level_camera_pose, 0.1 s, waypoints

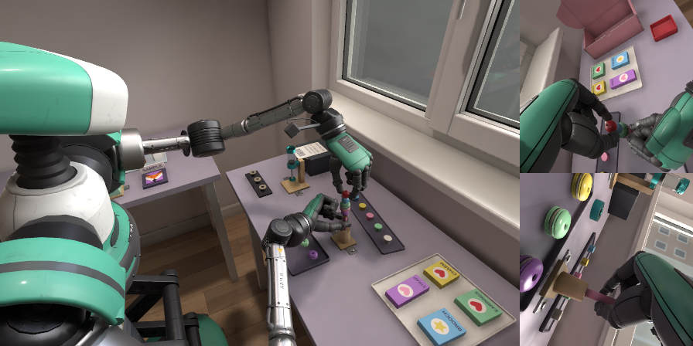R 160 524 501, 94 34 4, -4 -1 100, 0, tips 16 35 124, 16 55 125, 6 45 63, -10 43 56, -22 42 51. L 158 429 501, 0 100 0, -63 0 78, 7, tips 15 -31 124, 15 -62 126, 6 -44 74, -10 -40 67, -21 -40 60. Base. Camera 603, -6 57 82, 99 11 0
R540631375594534504496499600000t500500500i500500500m500500500r500500500l500500500 L539607375500600500437500578007t500500500i500500500m500500500r500500500l500500500 B500500500

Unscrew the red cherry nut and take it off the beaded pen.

R540631375594535503497499600000t503517494i502487495l501499501 L539607375500600500437500578000t501486496i502517495m500500497r500500497l500500499 B500501500
